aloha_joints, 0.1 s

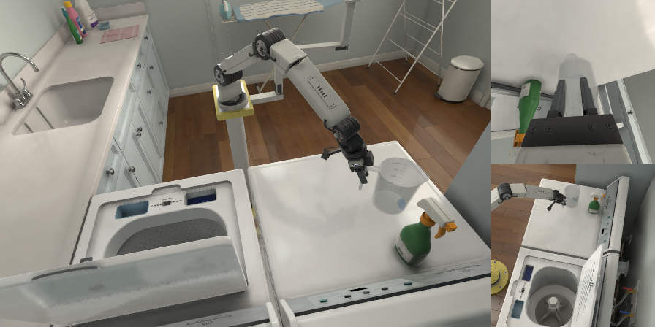R joints -30 51 72 19 37 -40, 645 351 92, 23 35 -91, -84 54 0, 22. Camera 1185 -43 773, -71 4 -70, 15 98 -10
[-0.524, 0.882, 1.255, 0.326, 0.639, -0.705, 0.32]

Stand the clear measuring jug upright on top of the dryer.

[-0.524, 0.882, 1.255, 0.324, 0.638, -0.704, 0.00]
